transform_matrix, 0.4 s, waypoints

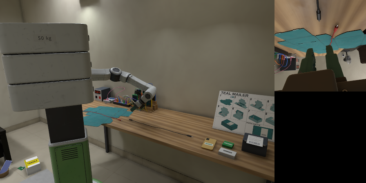R 306 -490 109, 60 43 -68, -65 75 -9, 23. Base. Camera -1078 -88 626, 92 -30 -25, -31 -95 -3
matrix: -0.470 -0.651 0.596 0.306 -0.498 0.753 0.430 -0.490 -0.729 -0.094 -0.678 0.109; gripper: 0.023
base: 0.000 0.000 0.000

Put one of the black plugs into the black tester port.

matrix: -0.525 -0.572 0.631 0.307 -0.372 0.820 0.434 -0.488 -0.766 -0.007 -0.643 0.047
base: 0.000 0.000 0.001
